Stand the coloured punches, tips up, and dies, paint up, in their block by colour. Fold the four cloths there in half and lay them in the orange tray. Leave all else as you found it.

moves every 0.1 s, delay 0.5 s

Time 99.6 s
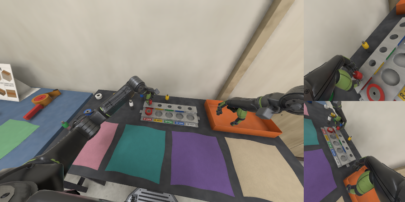C544 R586599317500600500459500591052t515513625i524580626m506581626r490540566l479539559e633553229 L494623373499600501457500410019t515474625i525436625m506442625r490457556l478458551e429599303 E509543

Ll500500503
Lr500500502l500500502
hold
hold
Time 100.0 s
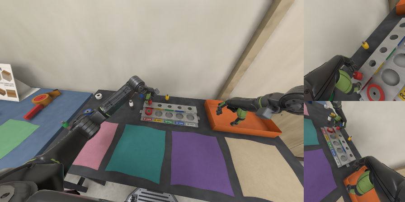C544 R586599317500600500459500591052t515513625i524580626m506581626r490540566l479539559e633553230 L494623373500600501457500410044t515484624i524424625m506426625r490459559l478460554e429599303 E509543

L499489499t500512500i500488500m500487500r500500502l501500501
L499478499r500500502
L498468499
L496464500r500501502l500501501
L487470505500498500500
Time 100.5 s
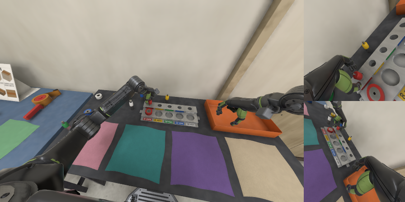C544 R586599317500600500459500591052t515513625i524580626m506581626r490540566l479539559e633553230 L494623373499600501457500410042t515482624i524425625m506425625r490459563l478460558e429599303 E509543

L476481509500495500500
L467491513499493500500
L462497515499493500500e483493498
L460499516500492500500e482494497
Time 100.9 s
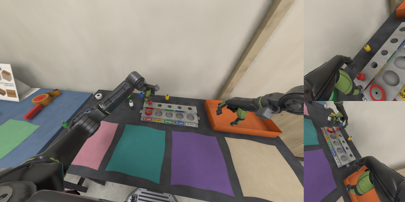C544 R586599317500600500459500591052t515513625i524580626m506581626r490540566l479539559e633553229 L494613373500600501457500410065t515493624i524413625m506413625r490459565l479460559e430594306 E509543

L460499516500492500500e484495497
L461499516500492500500
L461499516500492500500
L461500516500492500500
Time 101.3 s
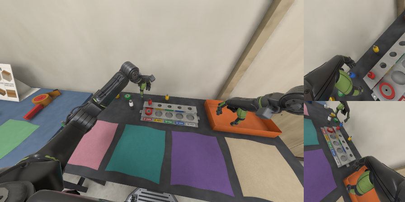C544 R586599317500600500459500591052t515513625i524580626m506581626r490540566l479539559e633553230 L483606377500600500464500407066t515494624i524413625m506412625r490460566l479461560e424590307 E509543

L461501516500492500500
L462504516501492500500
L462507516501493500500
L463511516500494500500
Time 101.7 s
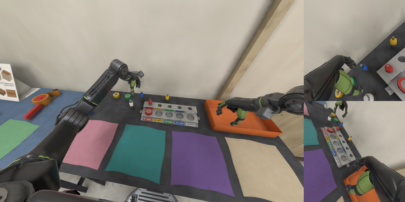C544 R586599317500600500459500591052t515513625i524580626m506581626r490540566l479539559e633553229 L466606385500600500475500403066t515494624i524413625m506412625r490460566l479461560e418588305 E509543

L463512517500494500500
L464512516500493500500
L466513515501494500500
L473519512501496501500
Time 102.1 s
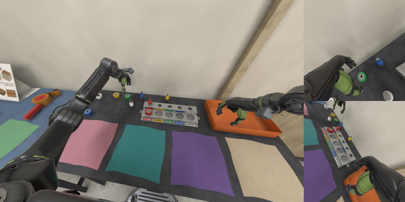C544 R586599317500600500459500591052t515513625i524580626m506581626r490540566l479539559e633553229 L450607392500600500487500401066t515494624i524413625m506412625r490460566l479461560e415587304 E509543

L482524508500497501500
L491524503500498500500
L497519500
L499510499
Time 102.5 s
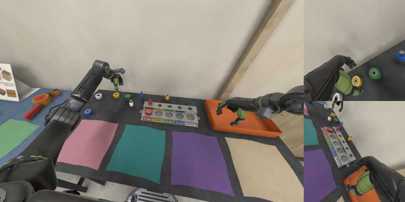C544 R586599317500600500459500591052t515513625i524580626m506581626r490540566l479539559e633553229 L434613399501600499496499400066t515494624i524413625m506412625r490460566l479461560e414585305 E509543

L500502499
hold
hold
hold
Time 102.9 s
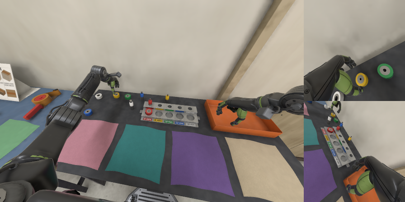C544 R586599317500600500459500591052t515513625i524580626m506581626r490540566l479539559e634553229 L427623402500600499500499400066t515494624i524413625m506412625r490460566l479461560e415587304 E509543

hold
L500499499
L501499499
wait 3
L498501497
L497503496
